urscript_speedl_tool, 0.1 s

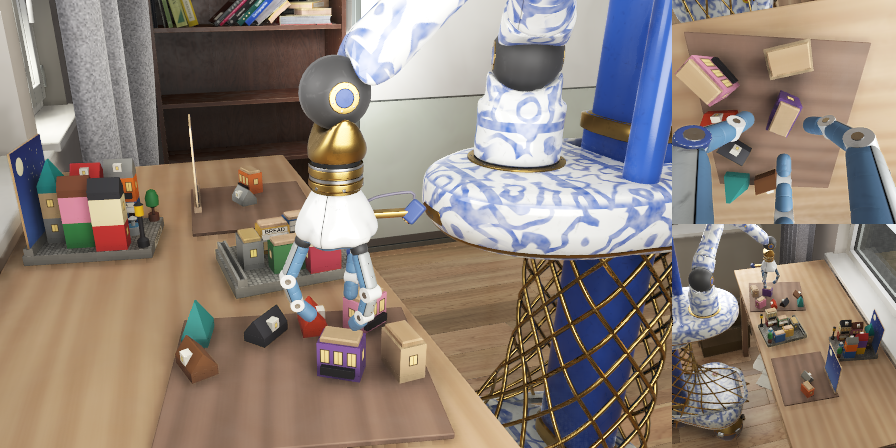R 0 347 606, 0 100 1, -36 1 -93, 58, tips 0 -45 147, 28 16 147, -28 16 146. Base. Camera 447, 0 37 93, 100 1 0

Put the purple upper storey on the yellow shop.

speedl(in_tool([0.012, 0.030, 0.040, 0.00, 0.00, -0.25]), a=5)
rq_move(151)
set_thumb([0.000, 0.000, 0.000])
set_index([0.000, 0.000, 0.000])
set_middle([0.000, 0.000, 0.000])
set_base([0.000, 0.000, 0.00])
